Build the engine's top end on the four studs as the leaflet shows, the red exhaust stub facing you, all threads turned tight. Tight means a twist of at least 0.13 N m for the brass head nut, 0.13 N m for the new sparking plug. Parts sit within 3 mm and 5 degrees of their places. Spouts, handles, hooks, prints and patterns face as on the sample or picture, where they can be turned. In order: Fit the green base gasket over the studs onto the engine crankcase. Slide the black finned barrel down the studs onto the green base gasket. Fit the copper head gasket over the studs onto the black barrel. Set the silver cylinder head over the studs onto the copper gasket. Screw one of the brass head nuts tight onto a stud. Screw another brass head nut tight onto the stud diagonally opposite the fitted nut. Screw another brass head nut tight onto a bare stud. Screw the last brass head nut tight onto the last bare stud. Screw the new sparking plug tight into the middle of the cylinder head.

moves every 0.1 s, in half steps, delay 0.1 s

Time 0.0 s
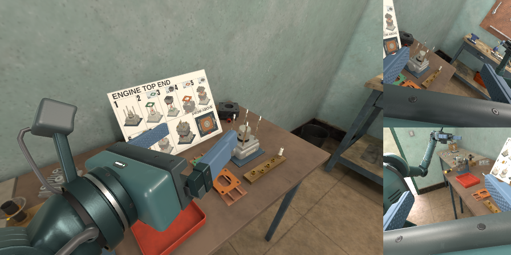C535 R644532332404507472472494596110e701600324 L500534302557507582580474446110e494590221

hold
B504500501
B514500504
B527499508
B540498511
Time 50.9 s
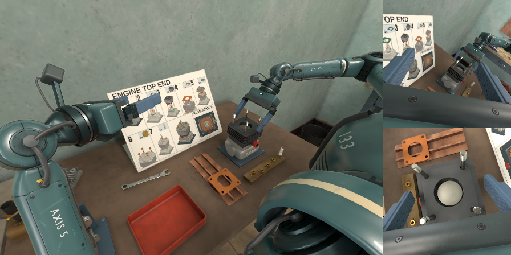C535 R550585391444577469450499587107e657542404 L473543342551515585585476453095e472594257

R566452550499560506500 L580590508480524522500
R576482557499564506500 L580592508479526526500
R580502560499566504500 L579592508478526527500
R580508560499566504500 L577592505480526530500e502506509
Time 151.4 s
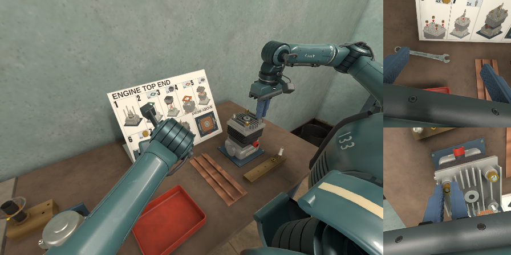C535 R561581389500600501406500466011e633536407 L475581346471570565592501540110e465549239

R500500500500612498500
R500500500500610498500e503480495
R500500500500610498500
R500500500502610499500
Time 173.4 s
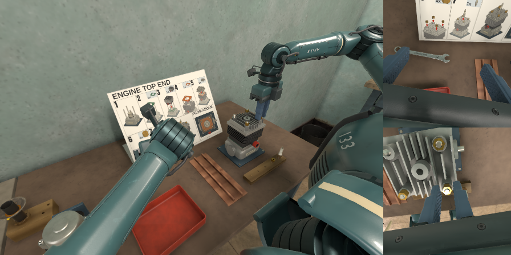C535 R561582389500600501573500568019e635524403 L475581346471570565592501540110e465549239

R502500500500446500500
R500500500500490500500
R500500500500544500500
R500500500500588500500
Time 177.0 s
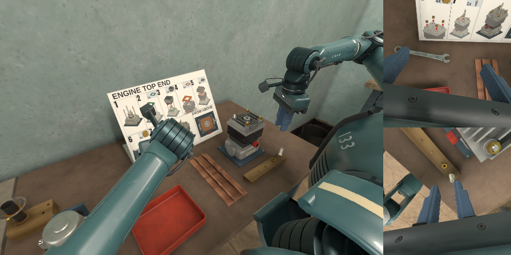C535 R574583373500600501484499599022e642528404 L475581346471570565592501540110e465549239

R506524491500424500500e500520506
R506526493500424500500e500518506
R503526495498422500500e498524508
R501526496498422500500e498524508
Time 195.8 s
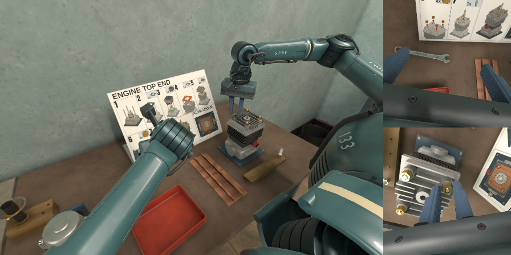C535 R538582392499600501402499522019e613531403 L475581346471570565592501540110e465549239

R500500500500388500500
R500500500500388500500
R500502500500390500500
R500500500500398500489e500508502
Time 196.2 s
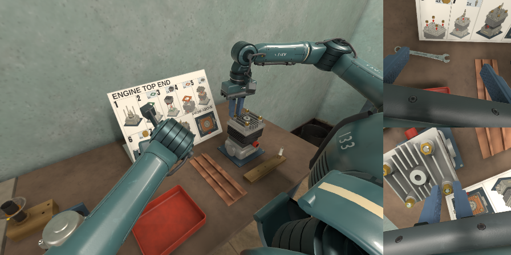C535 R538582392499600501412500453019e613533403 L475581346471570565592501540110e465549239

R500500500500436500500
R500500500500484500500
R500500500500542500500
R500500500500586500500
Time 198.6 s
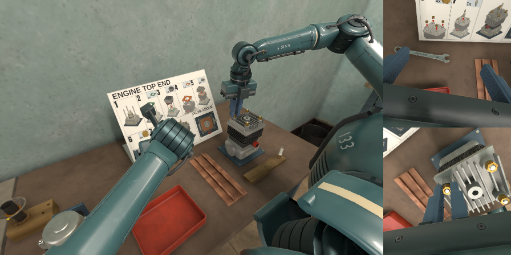C535 R538582392498600501598502518011e613516396 L475581346471570565592501540110e465549239

R500500498498610500500
R500500498498610500500
R500500498498612500500
R500500498498604500500
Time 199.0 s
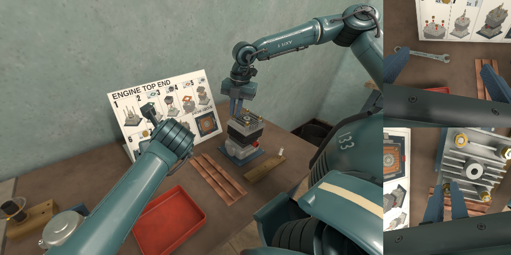C535 R538582392498600501575502433011e612509391 L475581346471570565592501540110e465550239

R498500500500566500500
R498500500500526500500
hold
hold
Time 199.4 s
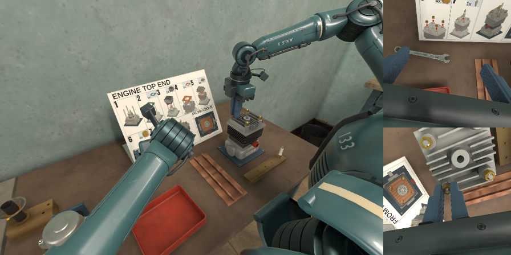C535 R538582392499600502542502409011e611507389 L475581346471570565592501540110e465550239

R498500500500496500510
R498500500500488500508
R500500500500452500500e502508507
R502500500500414500500
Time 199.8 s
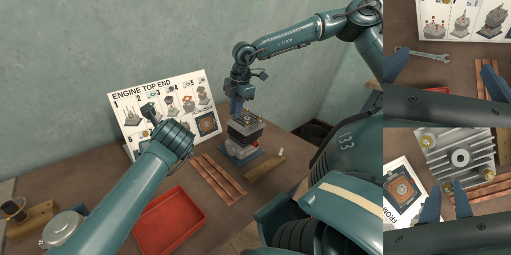C535 R538582392499600502549502413019e611508389 L475581346471570565592501540110e465550239

R502500500500392500500
R500500500500388500500
R500500500502388500500
R500500500502390500500
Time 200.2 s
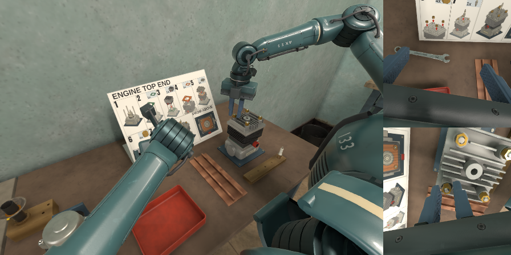C535 R538582392499600501596502471019e613514394 L475581346471570565592501540110e465550239

R500500500500390500500
R500500500500388500500e501520513
R500500500500388500500
R500500500502388500500
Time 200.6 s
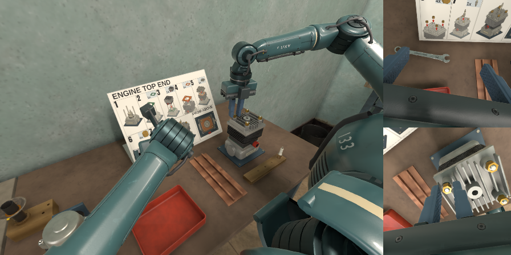C535 R538582392499600501587501549019e613519397 L475581346471570565592501540110e465550239

R500502500502390500500
R500502500500390500500
R500500500500388500500
R500500500500388500500e500518508
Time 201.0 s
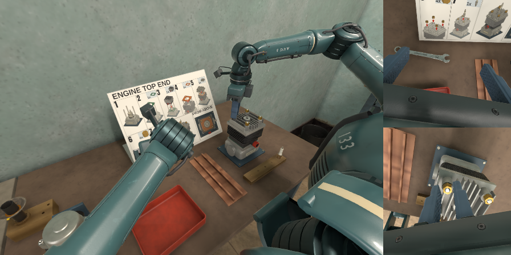C535 R538582392499600501535500593019e613523399 L475581346471570565592501540110e465550239

R500500500502390500500
R500500500502390500500
R500500500500388500500
R500500500500388500500e499516506
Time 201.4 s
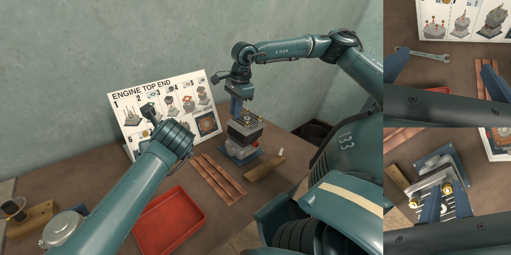C535 R538582392499600501448498586019e613528402 L475581346471570565592501540110e465549239

R500500500500388500500
R500500500500388500500
R500502500500390500500
R500500500500390500500e501508502
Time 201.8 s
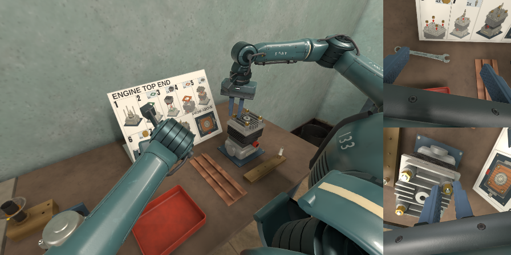C535 R538582392499600501405499531019e613531402 L475581346471570565592501540110e465549239

R500500500502388500500
R500500500502388500500
R500500500500388500500
R500500500500396500489
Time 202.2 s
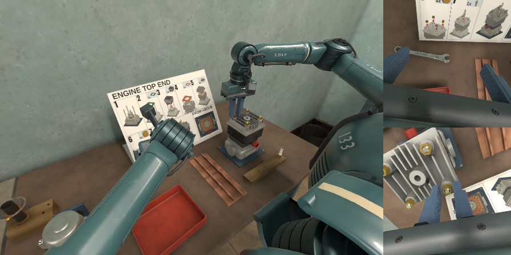C535 R538582392499600501417500445019e612534403 L475581346471570565592501540110e465549239

R500500500500436500500
R500500500500486500500
R500500500500544500500
R500500500500586500500e501484496
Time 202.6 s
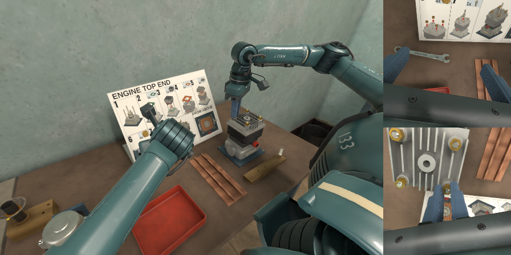C535 R538582392499600501439500421012e612535404 L475581346471570565592501540110e465549239

R500500500500606500496
R500500500500612500500
R500500500498612500500
R500500500498612500500e501482494
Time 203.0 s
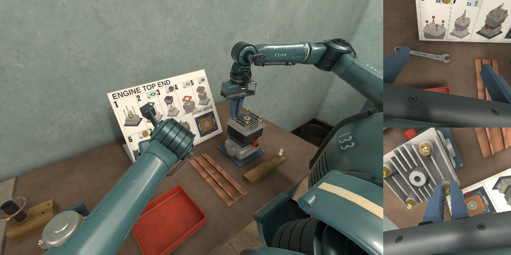C535 R538582392499600501401499485011e613532403 L475581346471570565592501540110e465549239

R500500500500612500500
R502500500500612500500
R502500500500610500500
R502500500498610500500
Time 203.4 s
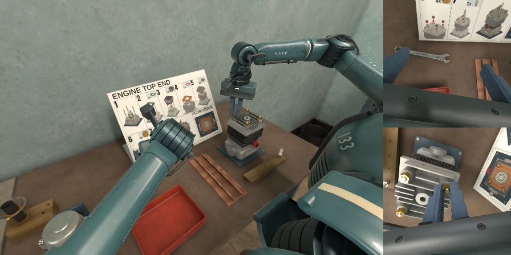C535 R538582392499600501421498561011e613529402 L475581346471570565592501540110e465550239

R502500500498612500500e500478492
R502500500499612498500
R502500499499612498500
R502500499500610498500
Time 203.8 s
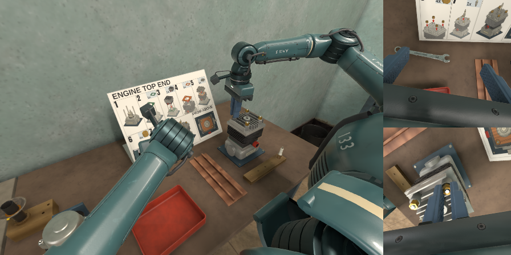C535 R538582392499600501489499599011e613525400 L475581346471570565592501540110e465550239

R502500499500610500500
R502500499498612500500
R502500499498612500500e499474487
R502500499498610500500
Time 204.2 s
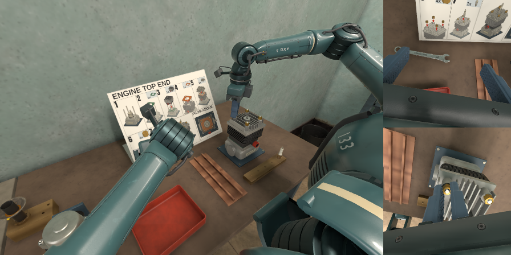C535 R538582392498600501564500577011e613520398 L475581346471570565592501540110e465550239

R500500498498610500500
R500500498498612500500
R500500498498612500500
R500500498498610500500e495472480
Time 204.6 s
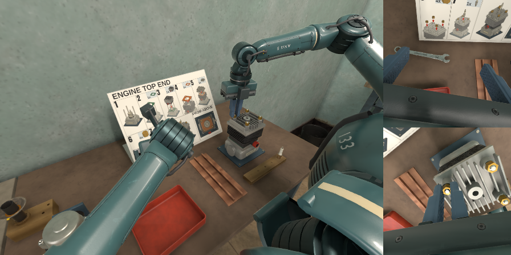C535 R538582393498600501598502517011e613517396 L475581346471570565592501540110e465549239

R500500498498610500500
R500500498498612500500
R500500498498612500500
R499500498498604500500
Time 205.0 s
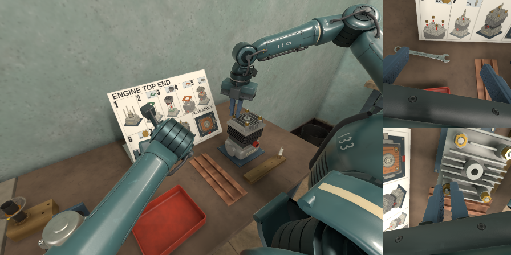C535 R538582392498600501581502441011e612511392 L475581346471570565592501540110e465550239

R499500498500566500500
R498500500500526500500
hold
hold
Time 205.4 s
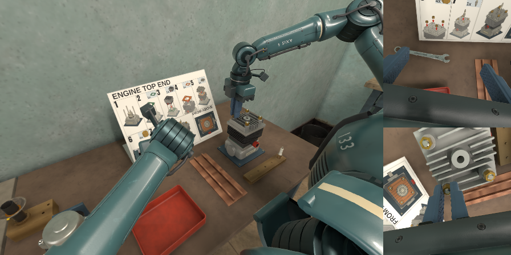C535 R538582392499600502542502409011e611508389 L475581346471570565592501540110e465550239

R498500500500496500510
R498500500500488500508
R500500500500458500500
R502500500500424500500
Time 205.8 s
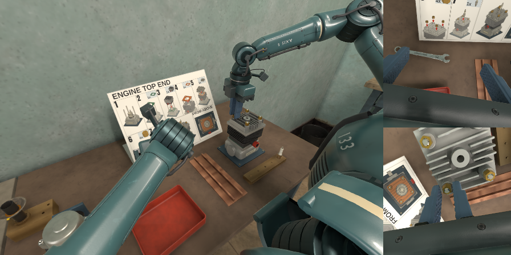C535 R538582392499600502545502411019e611508389 L475581346471570565592501540110e465550239

R502500500500406500500
R500500500500404500500
R498500500502404500500
R500500500502404500500e503518513
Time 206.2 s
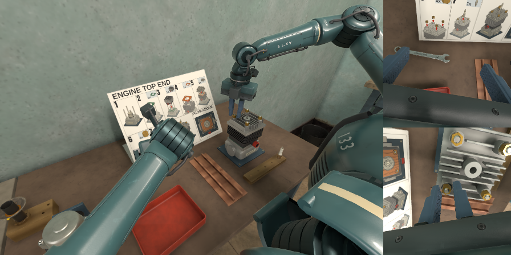C535 R538582392499600501592502460019e613514394 L475581346471570565592501540110e465550239

R500500500500404500500
R500500500500404500500
R500500500500404500500
R500500500502404500500
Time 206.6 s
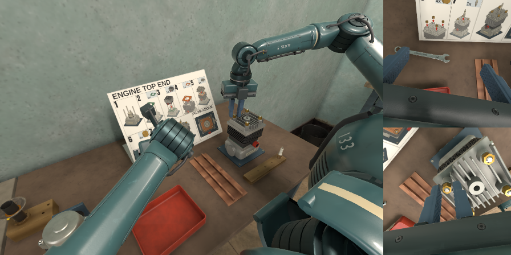C535 R538582392498600501596501529019e613518397 L475581346471570565592501540110e465550239

R500500500502404500500
R500500500500410500487e498514508
R500500500500444500500
R500500500500488500500
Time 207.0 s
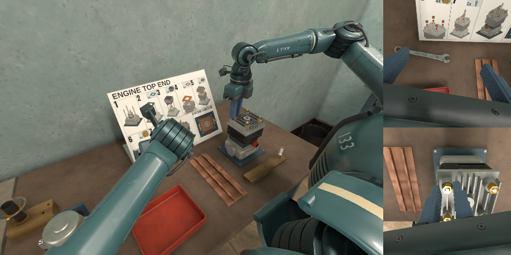C535 R538582392499600501559500581012e613521399 L475581346471570565592501540110e465549239

R500500500500542500500
R500500500500584500500
R500500500500606500500
R500500500498610500500
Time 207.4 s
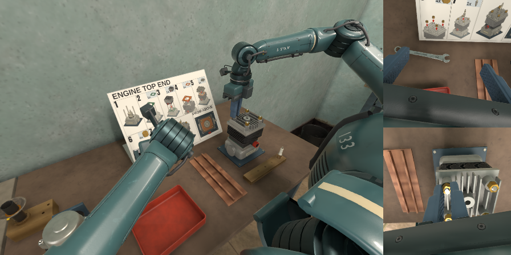C535 R538582392499600501584501554011e613519397 L475581346471570565592501540110e465549239

R500500500498608500500e496472483
R500500500500600500500
R500500500500564500500
R500500500500526500500
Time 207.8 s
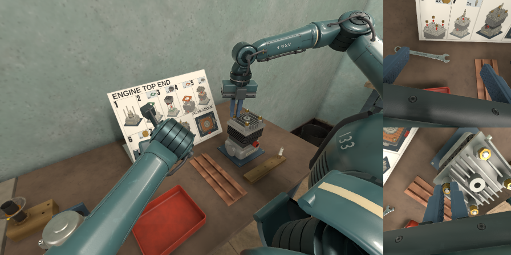C535 R538582392498600501599502484011e613514394 L475581346471570565592501540110e465549239

hold
hold
R500500500500524500500
R500500500500550500500
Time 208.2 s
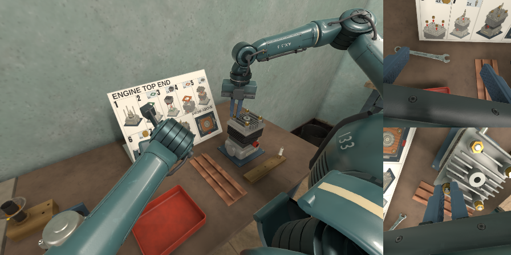C535 R538582392498600501598502479011e612514394 L475581346471570565592501540110e465549239

R500500500500562500500
R500500500500558500500
R500500500500538500500
hold
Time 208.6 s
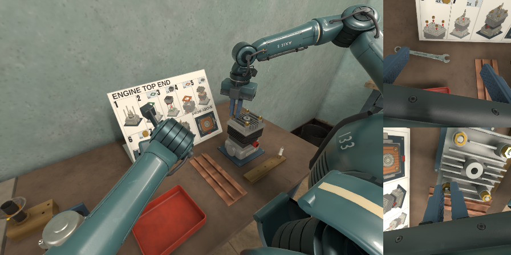C535 R538582392499600502582502442011e612511392 L475581346471570565592501540110e465549239

hold
hold
R502500500500502500511
hold
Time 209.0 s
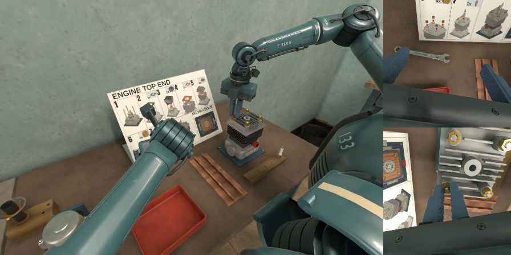C535 R538582392499600502580502440012e612511392 L475581346471570565592501540110e465549239

hold
hold
R498494500
R498484500
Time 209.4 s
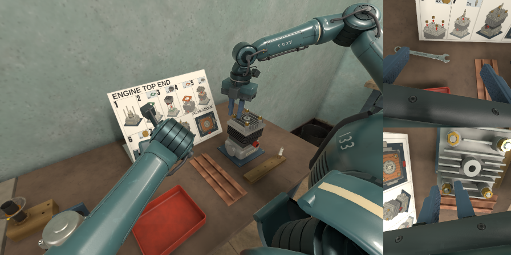C535 R538582392499600502580502440022e612511392 L475581346471570565592501540110e465549239

R500466500500494500500
R504448499500486500500
R516446494500466500505
R532460488498442500500
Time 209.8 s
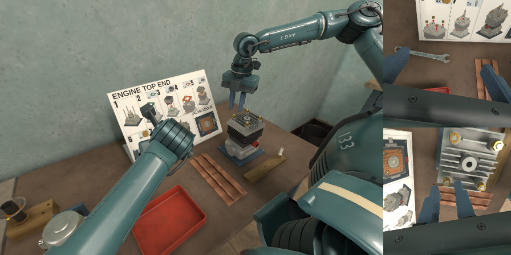C535 R539573392498600501586502450023e615509391 L475581346471570565592501540110e465549239

R546480483498424500500
R550498482500420500500
R548508481500418500500
R544510482500418500500e542514515
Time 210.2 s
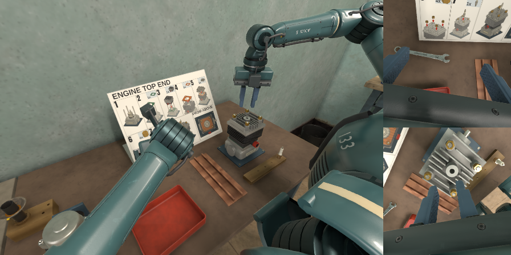C535 R549571388498600501600502504027e624511395 L475581346471570565592501540110e465549239

R541510484500418500500
R541508484500420500500
R539508483500418500500
R539510485500418500500
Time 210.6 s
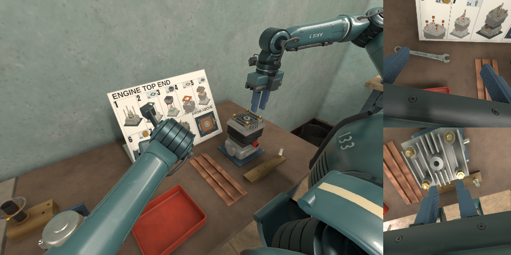C535 R557573385498600500585501553027e630514397 L475581346471570565592501540110e465549239

R539510485500418500500
R537510485500420500500e531518508
R537510485500420500500e529518507
R536512487500418500500e529520507
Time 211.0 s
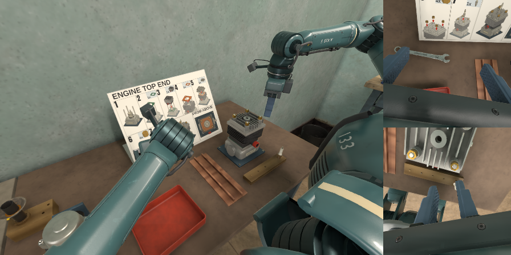C535 R566575381499600500534500594027e639519400 L475581346471570565592501540110e465549239

R535516486500418500500
R535520486500418500500
R532522488500418500500
R532524490500418500500
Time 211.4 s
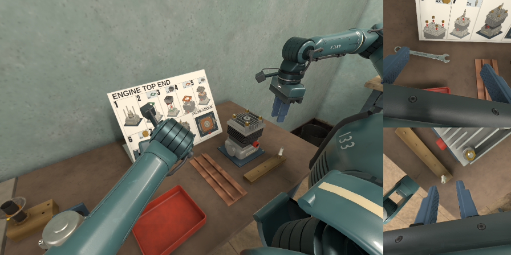C535 R572578379499600500482499598027e643524402 L475581346471570565592501540110e465549239

R530528489500420500500e522522504
R528532489500420500500
R525538490500418500500
R523542491500418500500
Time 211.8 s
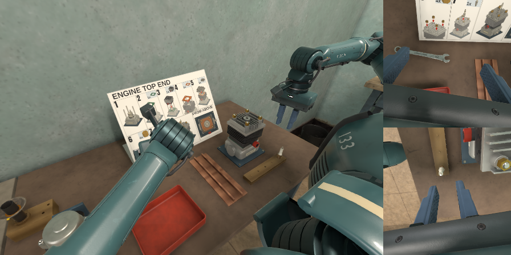C535 R579586377499600501425499566027e649531403 L475581346471570565592501540110e465549239

R518546492500418500500
R514550493500420500500e509530506
R509554496500426500500e505526505
R507552498500436502500
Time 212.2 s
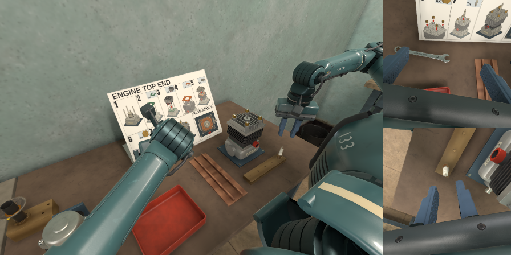C535 R582596375499600501401499515027e651538405 L475581346471570565592501540110e465550239

R504546499502454500500
R500534500502478500500
R500522500500494500500
R500510500
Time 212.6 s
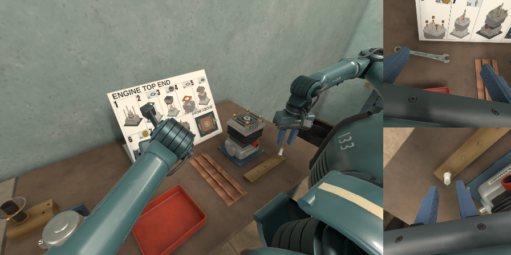C535 R582604375499600501400499494027e651542406 L475581346471570565592501540110e465550239

hold
hold
R500502500500494500500
R500504500500486500500
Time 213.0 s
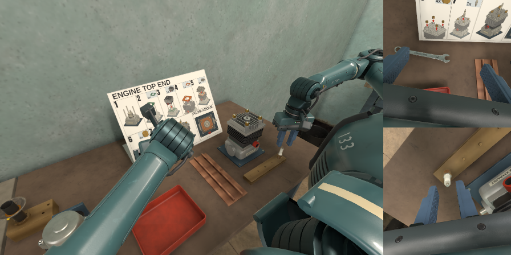C535 R582604375499600501400499493027e651543406 L475581346471570565592501540110e465550239

R500508500500472500500
R498514500500460500500
R498520500500444500500
R500524500500434500500e496506501
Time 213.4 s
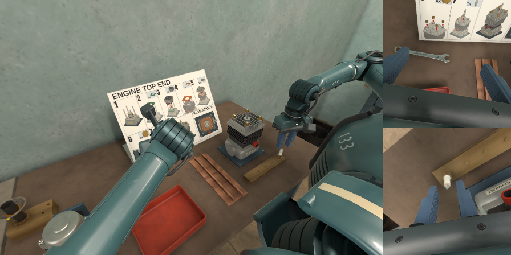C535 R582607375499600501406499465027e650545406 L475581346471570565592501540110e465550239

R500524500502428500500
R500524500502426500500
R500524500500432500500
R500522500500442500500
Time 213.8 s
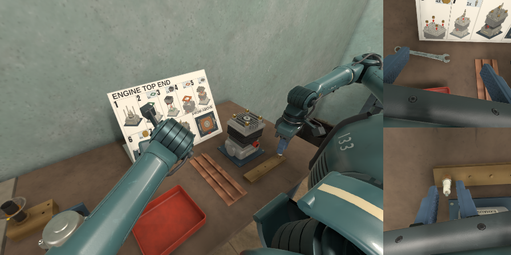C535 R582612375499600502432500427027e650546407 L475581346471570565592501540110e465550239

R500524500500458500500
R500526500500474500500
R500524500500488500500
R500520500500496500482
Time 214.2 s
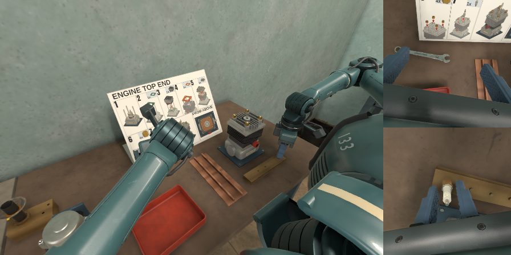C535 R582617375499600501454501411027e649550407 L475581346471570565592501540110e465550239

R500512500
hold
hold
hold
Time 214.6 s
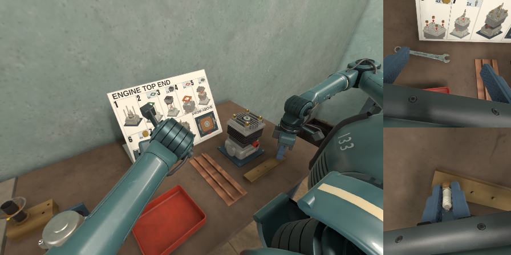C535 R582619375499600501454501411014e649551407 L475581346471570565592501540110e465550239

hold
R500492500500500500495
R500484500
R500476500
R500472500
R500468500e500478498
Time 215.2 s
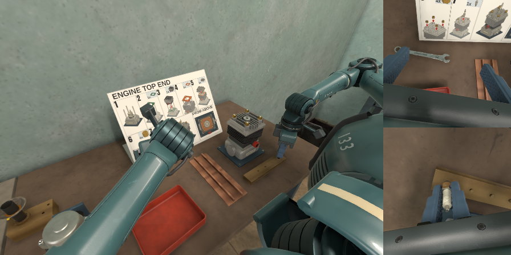C535 R582615375499600501454501411014e650548407 L475581346471570565592501540110e465550239

R500460500e503472497
R500440500500496500500
R500422500500492500500
R498404501500490500500
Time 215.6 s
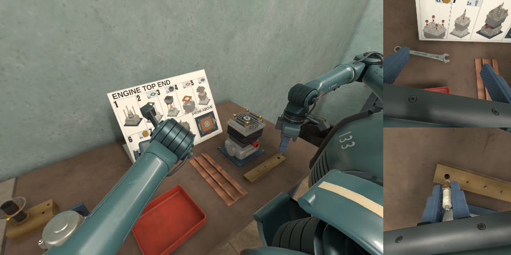C535 R582605375499600501456501410014e651542406 L475581346471570565592501540110e465549239

R498398501500488498500
R491396504500486498500e494452490
R479398509500484500500e486452490
R458410520500484500500e466458495
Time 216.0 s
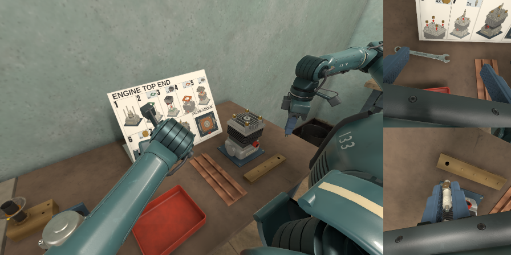C535 R581583376499600502464501407014e650532404 L475581346471570565592501540110e465550239

R439426530500484500500e444468500
R420448537500484500500e429476502
R409468543500484500500e421484502
R406482544500486500500e418490499
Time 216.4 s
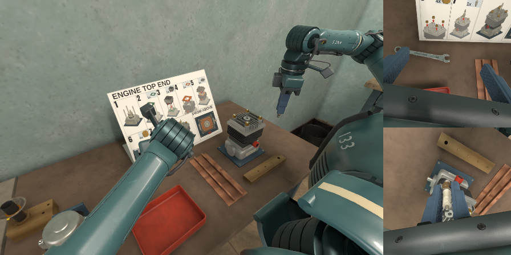C535 R567569382499600501476501403014e636527404 L475581346471570565592501540110e465549239

R411494541502488500500
R431516534502492500500
R455536522501494502500
R479538511
